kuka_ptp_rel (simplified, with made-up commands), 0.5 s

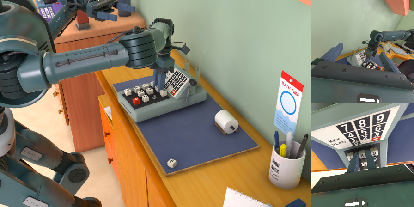R joints 98 14 -107 79 -74 80 53, 482 -37 838, -11 -1 -99, 15 -99 0, 22. L joints 7 44 9 138 -101 48 -6, 426 172 1039, 68 -73 -7, -73 -68 7, 110. Torso joints 296. Base. Camera 127 -1144 1524, 25 80 -55, 95 -32 -4

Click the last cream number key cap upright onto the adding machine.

R: PTP_REL {A1 2.95, A2 3.21, A3 0.92, A4 4.78, A5 -0.45, A6 0.44, A7 0.71}
L: PTP_REL {A1 0.10, A2 0.00, A3 -0.10, A4 0.04, A5 -0.13, A6 0.03, A7 0.13}
